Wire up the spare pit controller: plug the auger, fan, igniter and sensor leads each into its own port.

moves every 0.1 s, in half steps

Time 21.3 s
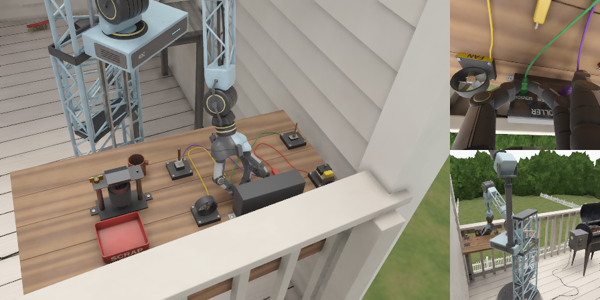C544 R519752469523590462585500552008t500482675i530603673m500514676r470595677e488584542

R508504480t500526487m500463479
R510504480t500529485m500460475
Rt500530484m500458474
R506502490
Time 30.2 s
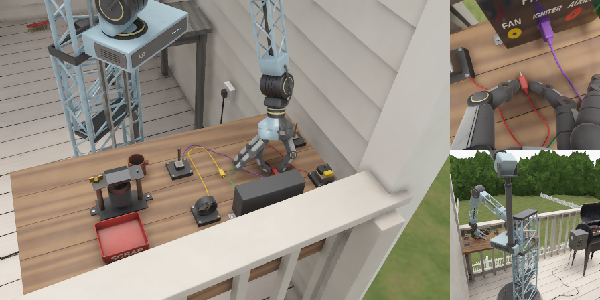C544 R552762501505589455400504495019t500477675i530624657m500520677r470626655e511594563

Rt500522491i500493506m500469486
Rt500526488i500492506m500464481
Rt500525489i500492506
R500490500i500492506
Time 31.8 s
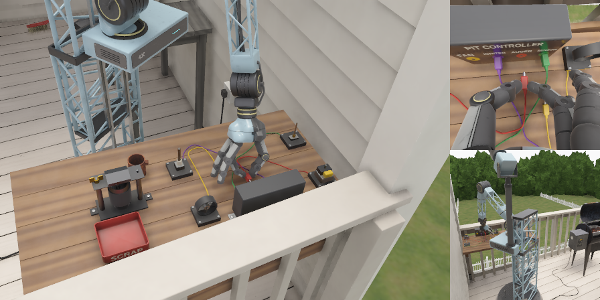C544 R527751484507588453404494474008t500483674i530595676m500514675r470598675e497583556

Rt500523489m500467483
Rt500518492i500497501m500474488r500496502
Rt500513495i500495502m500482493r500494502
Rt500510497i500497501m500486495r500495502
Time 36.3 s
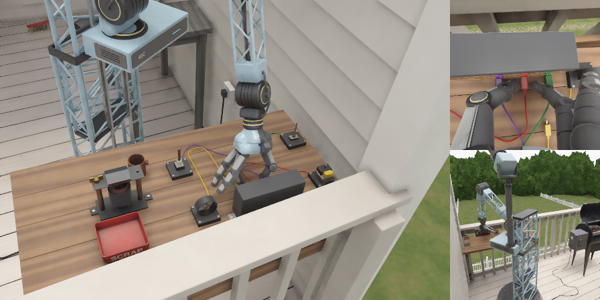C544 R532751474508588453404493472023t500476675i530615665m500522678r470617663e501588554

R498480512500502498500r500507495
R494468522502510494500i500506495r500503497
R489460530506524484500i500505496
R483462538513546472500i500505496
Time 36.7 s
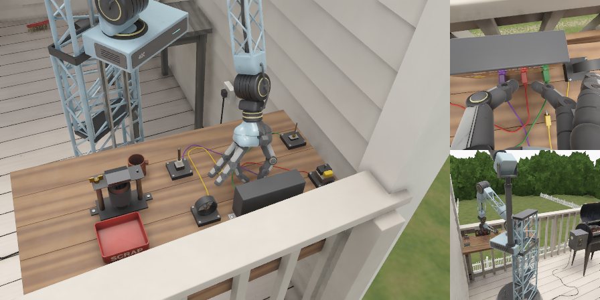C544 R531746477508588454402499480024t500475676i530618663m500523678r470622660e497583557

R479468544519566462500r500505496
R473478547523580454500i500505495r500505496
R469484549525590450500
R469490553527596451500i500503497
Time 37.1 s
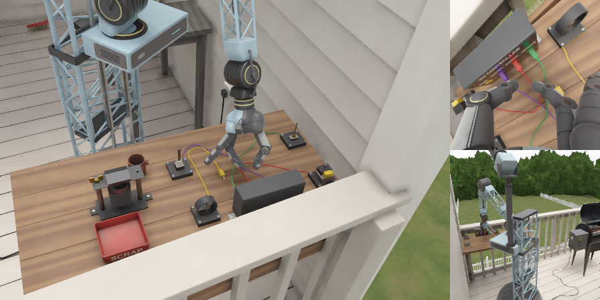C544 R526740487513591461410527533024t500475676i530621660m500523678r470624658e492576565

R465494547529598453500i500503497
R457500541529598455500i500503497
R457504541529598457500i500503497
R455508541527600459500i500503497
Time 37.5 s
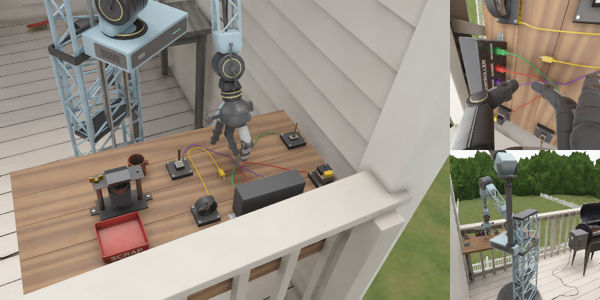C544 R519740496519592467464538585024t500475676i530619662m500523678r470625657e487572567

R449512531525598458500i500503497
R446518523525596458500i500503497
R448526517523592460500i500506494
R452534507523586464500e493512452
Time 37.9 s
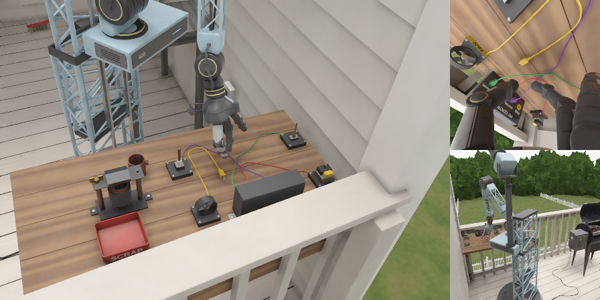C544 R509743502523591467537523590024t500475676i530618663m500523678r470625657e486571565

R464542501519572470500e501522444
R480544494514554478500
R494540492508536484500
R504528492504518492500
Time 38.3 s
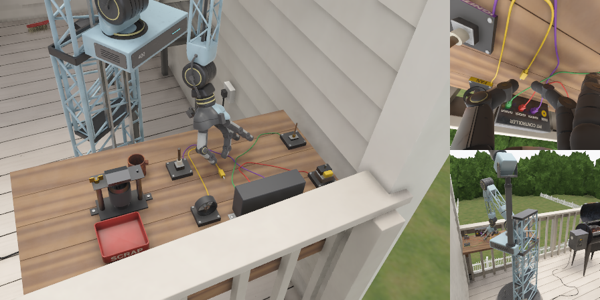C544 R504751501525591466573505568024t500475676i530619662m500523678r470625657e488577555

R504516494
R502508498500500500500
R500502500
hold
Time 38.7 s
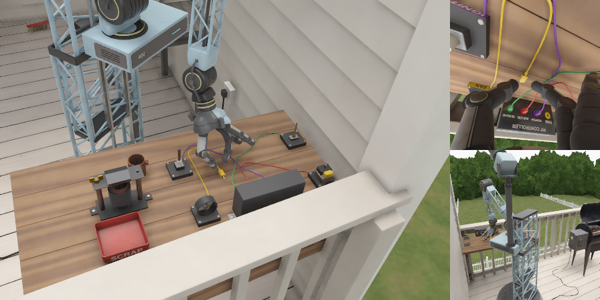C544 R505754500525590466575504566024t500475676i530619662m500523678r470625657e490579554

hold
R500510496
R504522492
R508534488500498500500
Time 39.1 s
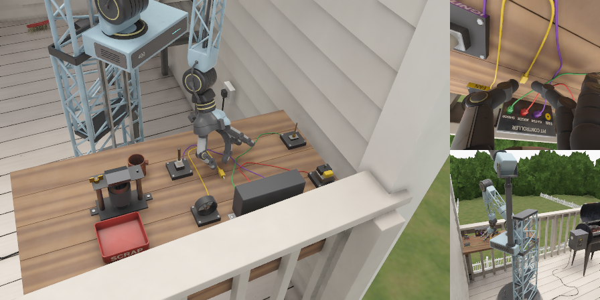C544 R505755500525590466575504566024t500475676i530619662m500523678r470625657e491580552

R508536486
R506530490
R504520494
hold
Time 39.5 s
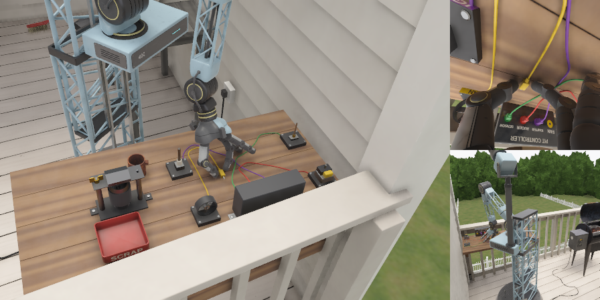C544 R507761497525591466574504567024t500475676i530619662m500522678r470625657e495586549

R502502498
Rm500501501
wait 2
R502504500t500503500m500499501
R504506500t500505498i500505495m500493498r500499500
Rt500516494i500502498m500477491r500496503
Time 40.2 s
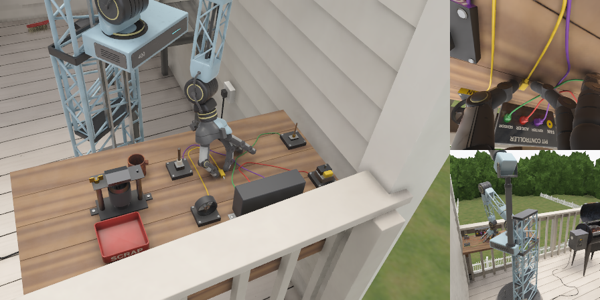C544 R507762498526590466574504567021t500476676i530619662m500521677r470624657e495586548

R504506498t500526489i500498501m500464482r500493506
Rt500526488i500495504m500466481r500492506
R502500500t500525489i500493505m500469483r500492506
R500486498i500493505m500468483r500492506
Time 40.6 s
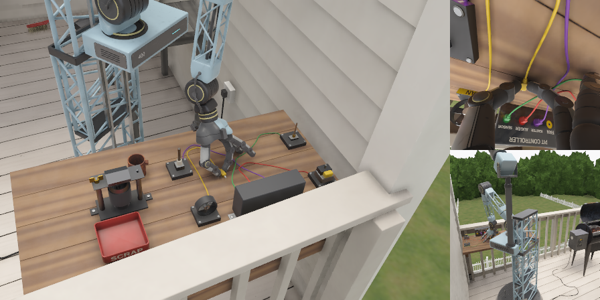C544 R507762498526591466574504567008t500481674i530616664m500513675r470616664e495586548

R500464498i500493505r500492505
R504432498r500492505
R518412502500504500500t500519492i500500499m500474487r500492505
R552422503500508498500t500514495i500501500m500481492r500492505
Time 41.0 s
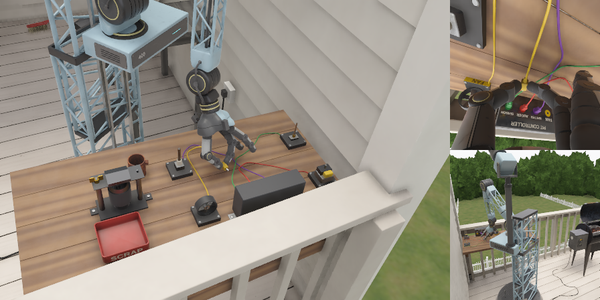C544 R509750497526590466575504566009t500481674i530605672m500513675r470607670e487577554

R588450506502512494500t500511497m500486495r500492505
R616478506502514494500t500514495i500503498m500482493r500491504
R620490506504516492500t500511496i500501499m500485494r500492504
R618496506504516492500t500514494i500499501m500481491
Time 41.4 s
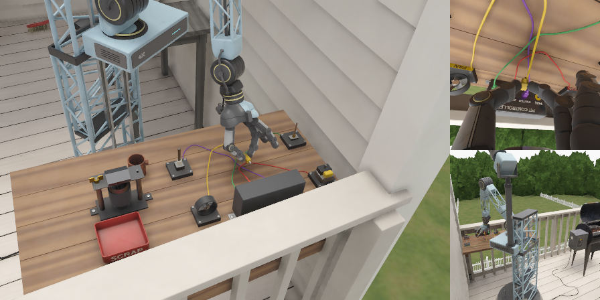C544 R529744498526590465581500559010t500481675i530606671m500514676r470597675e489574562

R614502502504514492500t500516493m500477489
R596520490502512492500t500519491i500498501m500473486
R572536477502512492500t500522490i500502499m500470484
R540540475t500524488m500467481
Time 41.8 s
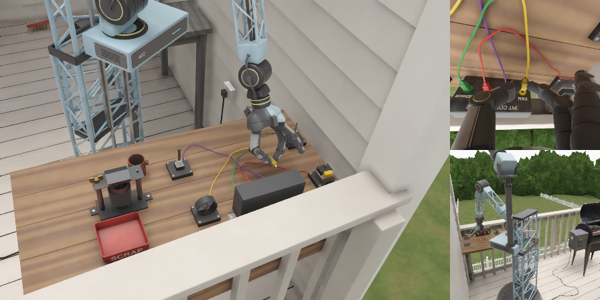C544 R549747497527590465586494551009t500482675i530604673m500514675r470594677e499582564

R518532478i500500499
R504516490498500498500t500525488i500500499m500465481
Rt500521491i500498501m500471486r500499500
R498500500t500515494i500492504m500479491r500496501
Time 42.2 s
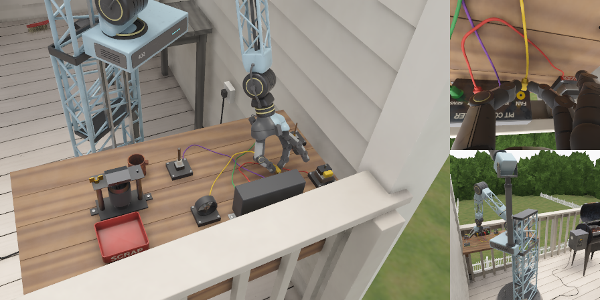C544 R551751494528589464587493550008t500482675i530605671m500514676r470594677e502586562

Rt500510496m500486495
Ri500494503r500499500
R500500500t500511496i500496501m500485494r500502499
Rt500512496i500497501m500483493r500503499
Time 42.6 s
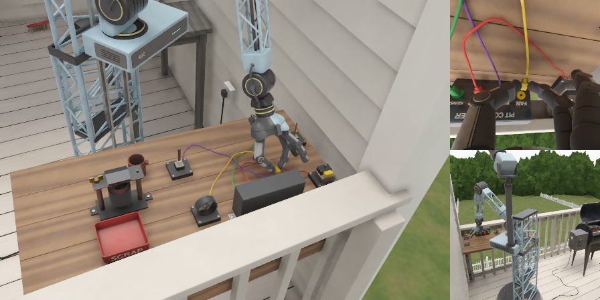C544 R551751494528589464587493550010t500481675i530597675m500514676r470591677e502586562

R502500494t500513495m500481492
R506500486t500514495
R508502480502500500500t500514494m500480491r500501500
R510502476
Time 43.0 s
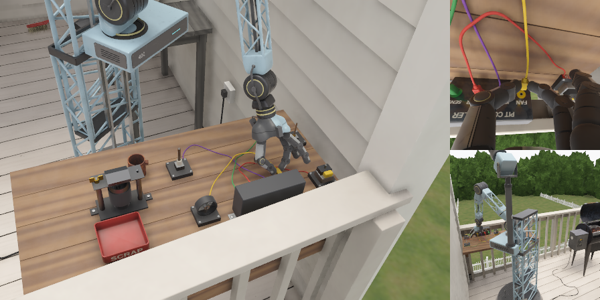C544 R552751492528589464587493550009t500482675i530595676m500514676r470594677e502586560

R511500472
R510500474
R508498480
R506500488
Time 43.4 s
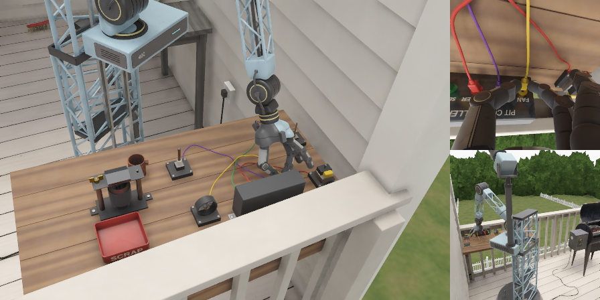C544 R554752487528589465587493550009t500482675i530595676m500514676r470594677e501588555

R504498490
R504500492
R502502490
R504502490t500516493m500478490
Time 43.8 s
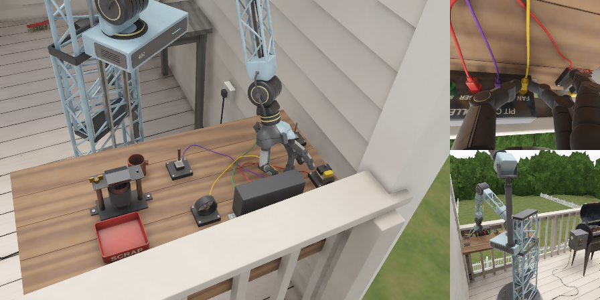C544 R555752485528589465587493550009t500482675i530595676m500514676r470594677e501588554

R506502486t500519492m500473487
R506504484t500522490m500469484
R508506480t500525488m500465480
R510506478t500527486m500461477
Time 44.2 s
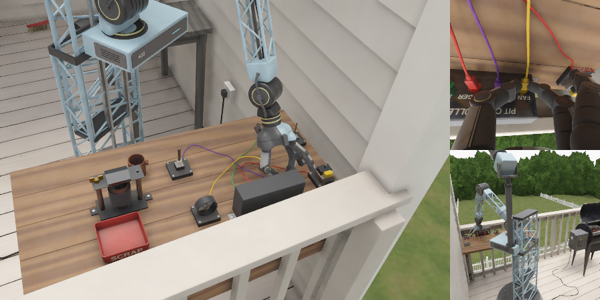C544 R556752484527589465587493550008t500482675i530595676m500514676r470594677e501589552

R508506482t500530484m500457473
hold
R504502490
R502500498
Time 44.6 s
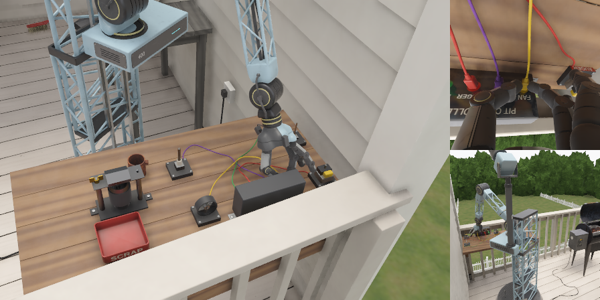C544 R556752484527590465587493550008t500483674i530595676m500514676r470594677e501589552

R500500502
R500500502
R500500502
Rt500525488i500498501m500463479r500498500
Rt500520491i500494502m500470485r500495502
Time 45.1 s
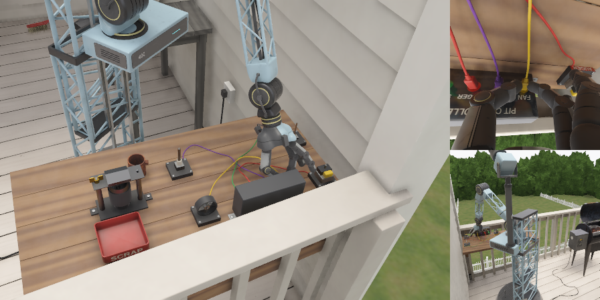C544 R556752484528589465587493549008t500483674i530595676m500514676r470594677e501589553

Rt500515494i500493503m500478490r500494502
Rt500513495i500497501m500481492r500498501
Rt500507497i500501500m500490496r500501500
R500500500t500501500i500504499m500499500r500503499
Rt500500499i500503499m500500499
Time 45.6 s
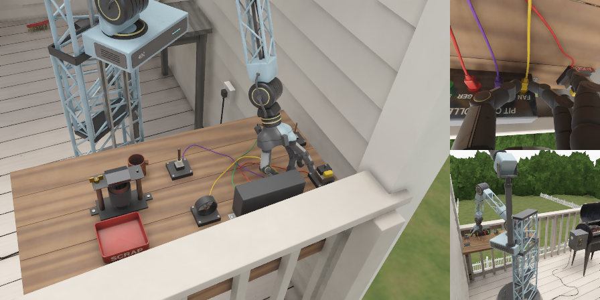C544 R555752484528589465587493550011t500481675i530592678m500515677r470592678e501589553

Rm500500499
Rt500500499m500500499
Rt500499500i500502499m500501500r500502499
Rt500497500m500503500
Rt500497500i500502499m500503500
Rt500497500
